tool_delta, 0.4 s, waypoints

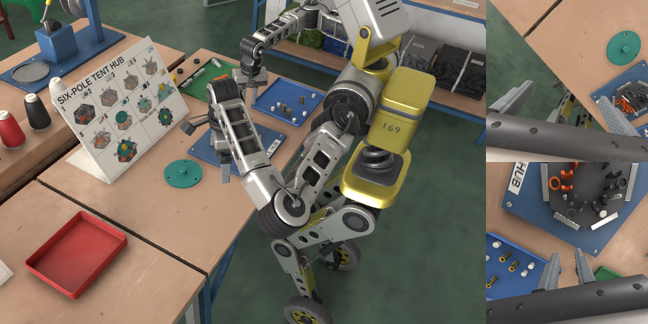R 52 897 1178, -1 100 0, -97 -1 -23, 26. L -22 757 746, 0 100 0, -14 0 99, 110. Base. Camera 997, 3 71 70, 100 -4 0

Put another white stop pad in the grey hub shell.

R437377506501500550500 L500500500500500500500 B500500500
